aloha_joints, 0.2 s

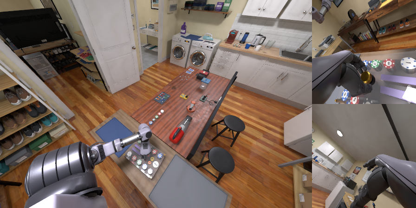R joints -52 32 129 -120 -32 141, 318 -251 429, 88 0 -47, 47 0 88, 96, tips 15 -12 123, 26 105 124, 5 106 125, -16 106 122, -40 102 103. L joints -12 27 98 60 -100 -112, 253 340 121, 0 0 -100, 46 89 0, 40, tips 15 -19 124, 23 -74 125, 5 -74 125, -12 -42 58, -28 -39 53. Torso joints 787. Base. Head 59 48. Camera 200 67 998, 34 57 -75, 86 -51 0
[-0.204, 0.471, 1.709, 1.053, -1.749, -1.954, 0.42, 0.015, -0.019, 0.124, 0.023, -0.074, 0.125, 0.005, -0.074, 0.125, -0.012, -0.042, 0.058, -0.028, -0.039, 0.053, -0.906, 0.552, 2.252, -2.099, -0.560, 2.467, 1.00, 0.015, -0.012, 0.123, 0.026, 0.105, 0.124, 0.005, 0.106, 0.125, -0.016, 0.106, 0.122, -0.040, 0.102, 0.103, 0.787, 0.000, 0.000, 0.000, 1.034, 0.841]

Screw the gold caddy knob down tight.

[-0.308, 0.560, 1.768, 1.180, -1.490, -1.694, 0.46, 0.015, -0.017, 0.124, 0.023, -0.076, 0.125, 0.005, -0.076, 0.125, -0.012, -0.041, 0.063, -0.027, -0.038, 0.058, -0.906, 0.552, 2.252, -2.099, -0.560, 2.467, 1.00, 0.015, -0.012, 0.123, 0.026, 0.105, 0.124, 0.005, 0.106, 0.125, -0.016, 0.106, 0.122, -0.040, 0.102, 0.103, 0.787, 0.000, 0.000, 0.000, 1.031, 0.841]
